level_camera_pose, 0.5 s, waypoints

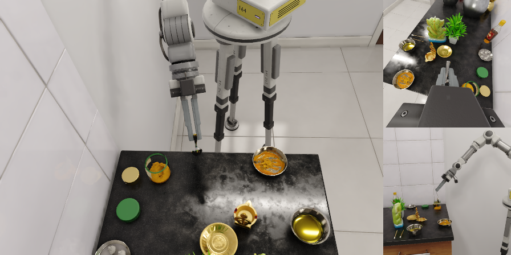R -43 594 418, 9 72 -69, -99 0 -13, 7. Camera 1677, -7 80 59, 100 8 0
R489649354509572431401500487007

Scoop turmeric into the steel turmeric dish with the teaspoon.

R463647352496572430400495501000
